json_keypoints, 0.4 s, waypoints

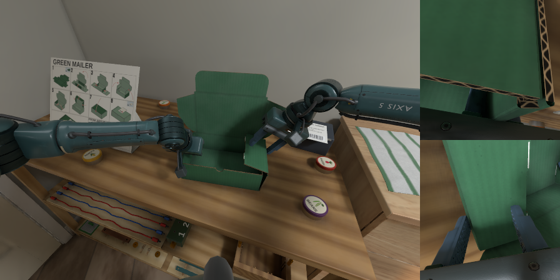R 520 -137 91, 23 42 -88, 6 89 45, 51. L 558 87 26, 58 -9 -81, 15 99 0, 9. Base. Head 2 38. Camera 115 3 423, 79 3 -61, 4 -100 0
{"right": {"points": [492.0, -188.1, 196.6, 517.3, -169.3, 75.5, 521.9, -105.6, 107.4]}, "left": {"points": [487.7, 97.5, 123.1, 559.9, 101.1, 26.2, 555.4, 72.1, 26.2]}, "base": [0.0, 0.0, 0.000], "head": [0.038, 0.661]}

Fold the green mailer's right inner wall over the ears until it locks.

{"right": {"points": [491.9, -144.6, 186.1, 515.5, -160.9, 64.3, 523.9, -91.2, 77.5]}, "left": {"points": [487.9, 96.5, 116.1, 560.3, 100.2, 19.5, 556.3, 73.0, 19.4]}, "base": [0.1, 0.2, 0.000], "head": [0.040, 0.660]}
